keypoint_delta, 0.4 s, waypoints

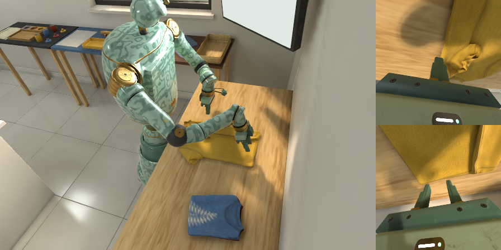R 216 939 765, 32 94 -13, 34 2 94, 39. L 35 935 1023, -4 100 -9, -34 -9 -94, 0. Base. Camera 1015, -6 71 70, 100 9 0

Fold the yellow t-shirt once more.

R500500501 L500500500 B500488500
